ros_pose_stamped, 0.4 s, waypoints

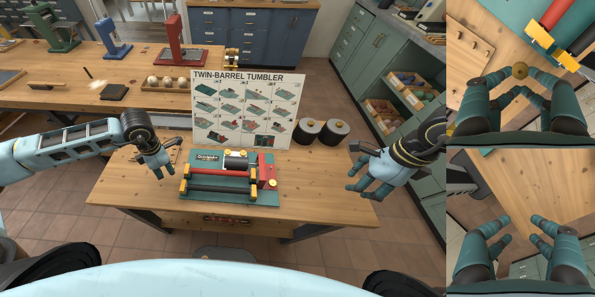R 328 -342 176, 1 0 -100, 88 -47 0, 30, tips 18 -23 131, 19 23 131, -19 23 131, -19 -23 131. L 376 228 78, 0 0 -100, -80 -60 0, 20, tips 18 17 131, 19 -19 131, -19 -6 130, -19 6 130. Base. Camera 125 5 581, 58 5 -81, 8 -100 0
right_pose: {position: {x: 0.3282, y: -0.3421, z: 0.1762}, orientation: {x: 0.856, y: 0.517, z: 0.002, w: 0.001}}
right_gripper: {position: 0.0301}
right_thumb: {thumb_x: 0.0185, thumb_y: -0.0229, thumb_z: 0.1308}
right_index: {index_x: 0.0186, index_y: 0.0234, index_z: 0.1312}
right_middle: {middle_x: -0.0186, middle_y: 0.0233, middle_z: 0.1314}
right_ring: {ring_x: -0.0186, ring_y: -0.0231, ring_z: 0.1308}
left_pose: {position: {x: 0.3760, y: 0.2282, z: 0.0782}, orientation: {x: 0.893, y: -0.449, z: 0.002, w: 0.000}}
left_gripper: {position: 0.0201}
left_thumb: {thumb_x: 0.0184, thumb_y: 0.0174, thumb_z: 0.1307}
left_index: {index_x: 0.0186, index_y: -0.0189, index_z: 0.1309}
left_middle: {middle_x: -0.0186, middle_y: -0.0055, middle_z: 0.1304}
left_ring: {ring_x: -0.0186, ring_y: 0.0059, ring_z: 0.1300}
base: {forward: 0.0000, left: 0.0000, turn_left: 0.000}

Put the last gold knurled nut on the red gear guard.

right_pose: {position: {x: 0.3282, y: -0.3422, z: 0.1762}, orientation: {x: 0.856, y: 0.517, z: 0.002, w: 0.002}}
right_gripper: {position: 0.0299}
right_thumb: {thumb_x: 0.0184, thumb_y: -0.0226, thumb_z: 0.1308}
right_index: {index_x: 0.0186, index_y: 0.0226, index_z: 0.1313}
right_middle: {middle_x: -0.0186, middle_y: 0.0227, middle_z: 0.1308}
right_ring: {ring_x: -0.0186, ring_y: -0.0228, ring_z: 0.1309}
left_pose: {position: {x: 0.3761, y: 0.2287, z: 0.1065}, orientation: {x: 0.893, y: -0.449, z: 0.002, w: 0.000}}
left_gripper: {position: 0.0051}
left_thumb: {thumb_x: 0.0184, thumb_y: 0.0089, thumb_z: 0.1279}
left_index: {index_x: 0.0186, index_y: -0.0049, index_z: 0.1260}
left_middle: {middle_x: -0.0186, middle_y: 0.0057, middle_z: 0.1250}
left_ring: {ring_x: -0.0186, ring_y: -0.0046, ring_z: 0.1245}
base: {forward: 0.0001, left: 0.0000, turn_left: 0.000}
